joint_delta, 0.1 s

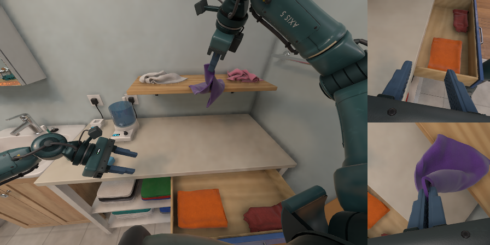R joints 115 49 -73 97 -95 105 -4, 503 -263 1330, 52 -6 -85, 64 -64 43, 3. L joints 78 52 -88 108 -54 47 -69, 419 55 1060, -7 -82 -57, -97 19 -15, 50. Torso joints 473. Base. Head -19 36. Camera 113 -28 1417, 77 -26 -58, -32 -95 0

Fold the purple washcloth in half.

R519514478523536497448499 L486480512479521503478500
